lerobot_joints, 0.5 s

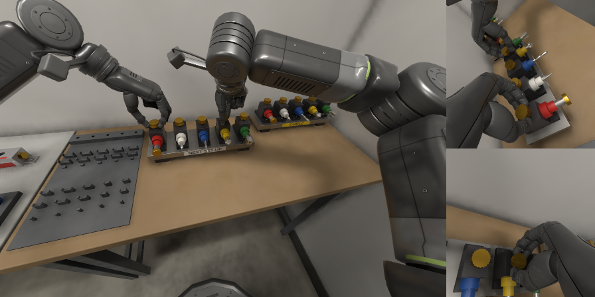R joints 126 32 -90 101 72 -98 90, 579 -134 105, 0 1 -100, 91 -42 0, 18, tips 14 30 124, 24 63 125, 6 63 125, -10 41 57, -21 40 52. L joints 110 28 -69 76 111 -83 -36, 580 62 106, 0 0 -100, -5 100 0, 18, tips 16 -31 124, 24 -64 125, 6 -64 125, -10 -41 57, -21 -40 52. Torso joints 119. Base. Head -15 31. Camera 219 -23 362, 66 -22 -72, -24 -97 7
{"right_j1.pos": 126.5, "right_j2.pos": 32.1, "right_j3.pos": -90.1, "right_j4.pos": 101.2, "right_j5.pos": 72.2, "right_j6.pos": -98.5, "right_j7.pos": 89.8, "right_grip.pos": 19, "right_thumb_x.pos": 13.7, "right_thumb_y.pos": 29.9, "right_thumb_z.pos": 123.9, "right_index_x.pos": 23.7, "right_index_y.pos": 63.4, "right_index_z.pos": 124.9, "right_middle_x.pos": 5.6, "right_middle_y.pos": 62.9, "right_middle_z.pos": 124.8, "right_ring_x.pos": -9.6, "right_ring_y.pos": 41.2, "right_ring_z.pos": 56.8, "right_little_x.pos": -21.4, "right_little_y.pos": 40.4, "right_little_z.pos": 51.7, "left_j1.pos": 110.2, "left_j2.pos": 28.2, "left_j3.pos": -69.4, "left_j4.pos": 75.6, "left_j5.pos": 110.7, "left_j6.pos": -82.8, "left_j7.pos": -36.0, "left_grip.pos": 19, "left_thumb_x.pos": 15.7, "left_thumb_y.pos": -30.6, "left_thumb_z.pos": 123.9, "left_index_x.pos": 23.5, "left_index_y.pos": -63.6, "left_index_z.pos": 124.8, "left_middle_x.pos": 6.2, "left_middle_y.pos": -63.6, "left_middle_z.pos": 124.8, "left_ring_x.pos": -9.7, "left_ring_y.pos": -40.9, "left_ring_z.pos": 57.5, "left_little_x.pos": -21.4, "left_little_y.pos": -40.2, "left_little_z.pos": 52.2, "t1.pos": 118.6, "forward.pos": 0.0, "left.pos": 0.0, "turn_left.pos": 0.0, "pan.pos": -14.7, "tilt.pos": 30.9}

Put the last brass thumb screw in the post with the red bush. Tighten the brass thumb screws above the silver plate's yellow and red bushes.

{"right_j1.pos": 123.8, "right_j2.pos": 39.7, "right_j3.pos": -86.4, "right_j4.pos": 104.1, "right_j5.pos": 74.7, "right_j6.pos": -83.7, "right_j7.pos": 62.2, "right_grip.pos": 25, "right_thumb_x.pos": 14.3, "right_thumb_y.pos": 26.8, "right_thumb_z.pos": 123.7, "right_index_x.pos": 23.2, "right_index_y.pos": 67.8, "right_index_z.pos": 124.9, "right_middle_x.pos": 5.6, "right_middle_y.pos": 65.7, "right_middle_z.pos": 124.9, "right_ring_x.pos": -9.6, "right_ring_y.pos": 41.2, "right_ring_z.pos": 58.0, "right_little_x.pos": -21.3, "right_little_y.pos": 40.1, "right_little_z.pos": 53.1, "left_j1.pos": 113.0, "left_j2.pos": 33.5, "left_j3.pos": -74.0, "left_j4.pos": 89.3, "left_j5.pos": 96.9, "left_j6.pos": -73.1, "left_j7.pos": -1.3, "left_grip.pos": 25, "left_thumb_x.pos": 15.6, "left_thumb_y.pos": -27.1, "left_thumb_z.pos": 124.2, "left_index_x.pos": 23.4, "left_index_y.pos": -66.8, "left_index_z.pos": 125.1, "left_middle_x.pos": 6.3, "left_middle_y.pos": -67.0, "left_middle_z.pos": 125.0, "left_ring_x.pos": -9.8, "left_ring_y.pos": -39.8, "left_ring_z.pos": 58.6, "left_little_x.pos": -20.9, "left_little_y.pos": -39.8, "left_little_z.pos": 52.5, "t1.pos": 119.1, "forward.pos": 0.0, "left.pos": 0.1, "turn_left.pos": 0.0, "pan.pos": -14.7, "tilt.pos": 30.9}
